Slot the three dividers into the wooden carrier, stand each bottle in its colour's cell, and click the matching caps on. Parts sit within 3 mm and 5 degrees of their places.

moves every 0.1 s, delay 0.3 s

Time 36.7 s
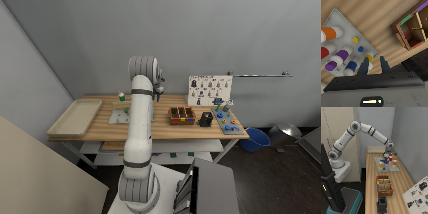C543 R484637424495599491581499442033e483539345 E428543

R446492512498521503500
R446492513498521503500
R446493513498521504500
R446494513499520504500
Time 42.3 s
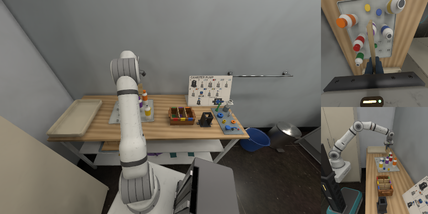C543 R444618433475597499507500400005e472539344 E428543

R557511486500501499500
R557513487
R557513487
R557514488
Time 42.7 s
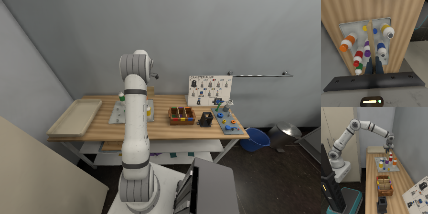C543 R468621428475597498505500400005e482535341 E428543

R557514487500501500500
R557515487
R557515487
R556516487
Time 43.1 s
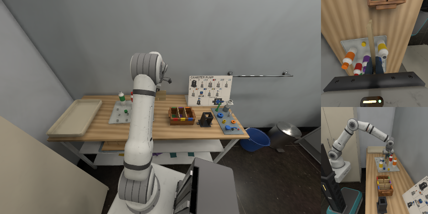C543 R492627423475597498505500400005e492535339 E428543

R556517487500501499500
R556517488
R556517488
R555517488
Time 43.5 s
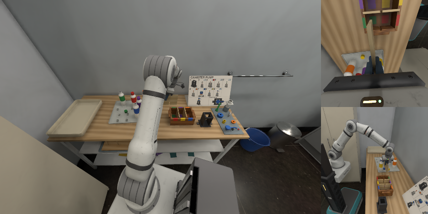C543 R515634418475597499504499400005e503537339 E428543

R552516488
R540512490
R527508494
R513504497
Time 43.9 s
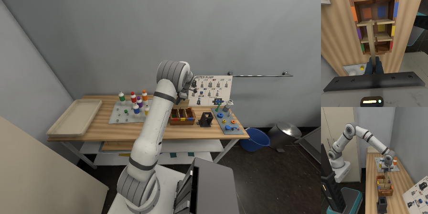C543 R537641414475597499503499400005e514542340 E428543

hold
hold
hold
hold
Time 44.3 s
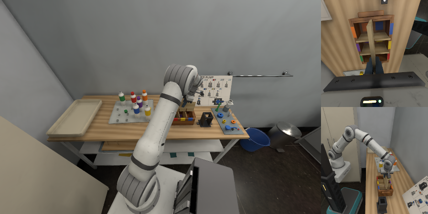C543 R545643412475597499503499400005e518544340 E428543

hold
R499502500500501501500
R499505500500501502500
R500509500500500503500
R500511500500500503500
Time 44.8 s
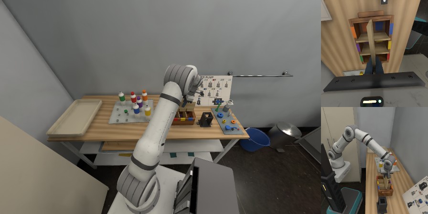C543 R545643412475597499503499400005e518544340 E428543

R500509500
R500506500
R501505500
R503505500
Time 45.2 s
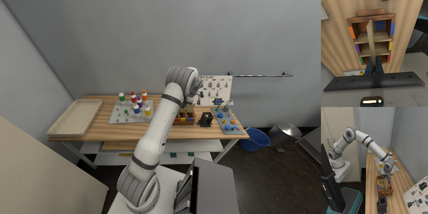C543 R544647412472596499503499400005e520547341 E428543

R502503500500500499500
R501502500500500497500
hold
hold
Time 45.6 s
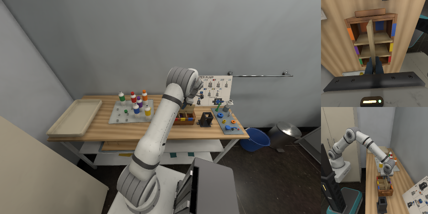C543 R545649412471596499503499400005e521548342 E428543

hold
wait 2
R501506500
R501514500500500498500
R500524500
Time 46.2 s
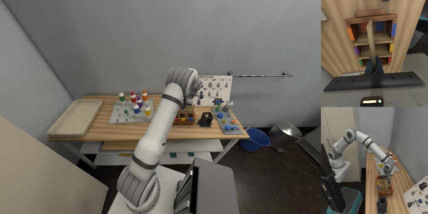C543 R545650412473596499503499400005e520547342 E428543

R501529500
R500531500
R500528500
R500520500
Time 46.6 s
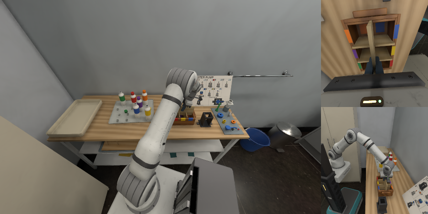C543 R545658412475597498503499400005e521550345 E428543

R500512500
hold
hold
R500500500
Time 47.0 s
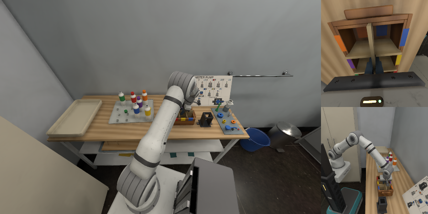C543 R545667412475597499503499400005e523555347 E428543

hold
hold
hold
R500500500500500500500
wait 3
R500500500500500500540
R500500500500500500540
R500500500500500500540
R500501500500500500536
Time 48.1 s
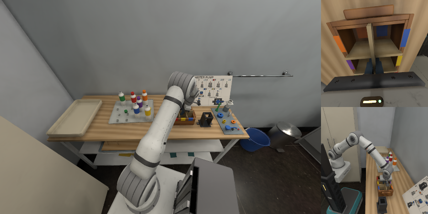C543 R545667412475597499503499400005e522555347 E428543

hold
R500500500
hold
hold
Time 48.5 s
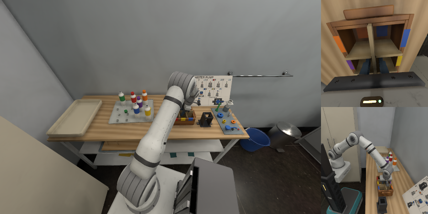C543 R545667412475597499503499400033e523555347 E428543

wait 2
R500499500
R500494500
R500487500
R499477500
